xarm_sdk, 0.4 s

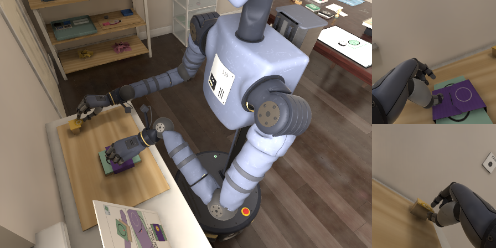R 597 -287 56, 76 10 -64, 64 8 77, 4, tips 15 34 125, 15 61 125, 6 44 74, -10 40 66, -22 39 59. L 493 -26 82, 42 -22 -88, -90 -22 -38, 25, tips 16 -19 124, 15 -74 125, 6 -43 75, -10 -40 67, -21 -39 60. Base. Camera 444 496 821, -26 -60 -76, -93 36 3
right.set_servo_cartesian([597.2, -286.8, 56.4, 130.0, -0.1, 97.4])
right.set_gripper_position(32)
right.move_thumb(15.1, 33.7, 124.6)
right.move_index(15.4, 60.9, 125.3)
right.move_middle(6.4, 43.8, 74.2)
right.move_ring(-9.8, 40.5, 66.1)
right.move_little(-21.6, 39.1, 59.3)
left.set_servo_cartesian([492.6, -26.1, 82.5, -156.9, -16.9, -83.2])
left.set_gripper_position(221)
left.move_thumb(15.6, -18.9, 124.4)
left.move_index(15.3, -74.4, 125.1)
left.move_middle(6.5, -43.3, 74.6)
left.move_ring(-9.8, -40.5, 66.6)
left.move_little(-21.3, -39.2, 60.1)
base.move(0.0, 0.0, 0.0)

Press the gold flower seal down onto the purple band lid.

right.set_servo_cartesian([603.3, -286.1, 56.2, 130.0, -0.1, 97.4])
right.set_gripper_position(0)
right.move_thumb(15.1, 41.7, 124.7)
right.move_index(16.8, 54.7, 125.3)
right.move_middle(6.3, 43.7, 74.7)
right.move_ring(-9.8, 40.5, 66.8)
right.move_little(-21.4, 39.2, 59.2)
left.set_servo_cartesian([503.1, -40.9, 94.4, -160.3, -17.2, -113.4])
left.set_gripper_position(222)
left.move_thumb(15.4, -18.9, 124.4)
left.move_index(15.3, -74.6, 125.1)
left.move_middle(6.5, -43.3, 74.8)
left.move_ring(-9.9, -40.3, 65.9)
left.move_little(-21.4, -39.2, 59.5)
